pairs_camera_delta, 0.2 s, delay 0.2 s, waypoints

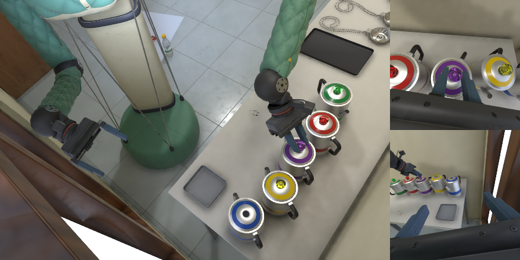R -232 68 823, 89 44 -7, -43 80 -42, 110. L 306 42 860, 50 77 39, -77 60 -20, 26. Camera 981, -16 -49 -86

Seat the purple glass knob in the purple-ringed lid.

R: position x=+0 y=+0 z=+0 rotation rx=+0.0 ry=+0.1 rz=+0.0 | L: position x=+2 y=+5 z=+10 rotation rx=+0.3 ry=+0.2 rz=-0.1 grip=-26
